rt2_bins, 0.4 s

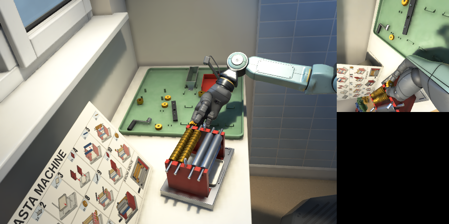R 405 469 113, -51 86 0, 41 24 -88, 8, tips 20 37 149, 21 74 150, 8 54 75, -14 51 68. Base. Camera -211 913 720, 70 -40 -59, -56 -82 -11

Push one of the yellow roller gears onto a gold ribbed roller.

0 126 131 128 128 128 128 255 128 128 128 128 128 128 128 128 128 128 128 128 128 128 128
